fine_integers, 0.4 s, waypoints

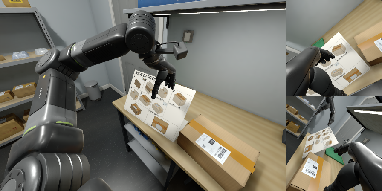R 403 -182 287, 15 48 -86, 25 83 50, 96, tips 15 -13 123, 24 105 124, 6 107 126, -10 40 66, -22 39 60. L 400 220 330, -7 1 -100, -99 14 7, 95, tips 15 7 124, 21 -102 125, 4 -103 126, -12 -102 122, -28 -100 105. Base. Head 39 34. Camera 87 55 564, 61 52 -59, 63 -78 -3
40291,-18184,28720,4347,29272,7880,9600,1528,-1250,12293,2371,10539,12443,631,10659,12573,-1018,4010,6581,-2178,3863,5961,40025,21978,33006,20339,-23389,-842,9459,1490,693,12438,2112,-10215,12540,366,-10317,12558,-1237,-10234,12219,-2763,-9993,10469,0,0,0,6821,5946

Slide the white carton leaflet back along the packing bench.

40081,-18246,28858,4341,29259,7883,9600,1552,-1178,12323,2367,10583,12451,625,10681,12569,-1023,4003,6585,-2130,3915,5920,39953,22013,33080,20332,-23388,-844,9600,1497,1243,12320,2112,-10615,12440,368,-10623,12548,-1239,-10642,12113,-2763,-10493,10169,3,-6,0,6795,5950
